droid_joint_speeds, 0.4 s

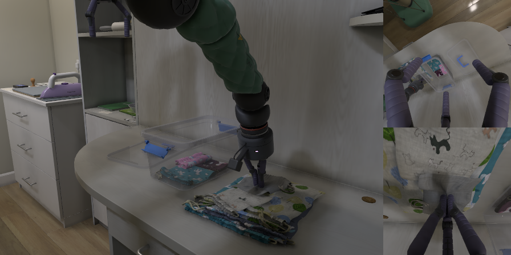R joints 2 94 2 32 -29 38 -20, 766 -106 22, 27 2 -96, -57 81 -14, 3. L joints 4 28 6 89 -24 58 9, 567 262 380, 0 0 -100, 0 100 0, 102. Torso joints 343. Camera 115 -505 360, 69 68 -25, 70 -71 0

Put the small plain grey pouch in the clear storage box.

[-0.02, -0.21, 0.09, 0.17, -0.04, -0.04, 0.07, 1.00, 0.00, 0.00, 0.00, 0.00, 0.00, 0.00, 0.00, 0.00, 0.000]
